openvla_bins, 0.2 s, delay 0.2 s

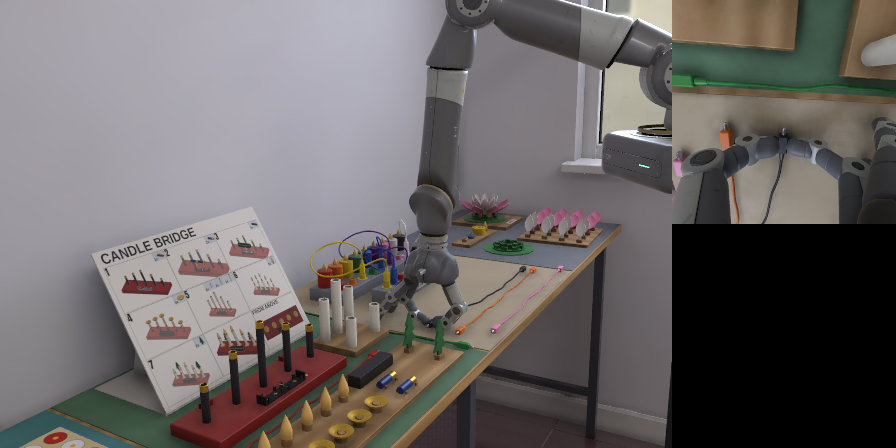R 205 217 1484, 0 97 25, -84 -13 53, 7, tips 0 -18 157, 30 115 165, 0 13 159, -30 115 165. Base. Camera 570, -4 -97 -23

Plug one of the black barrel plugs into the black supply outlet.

126 107 126 122 85 124 0 128 128 128 128 124 131 128 128 128 128 125 131 128 128 128
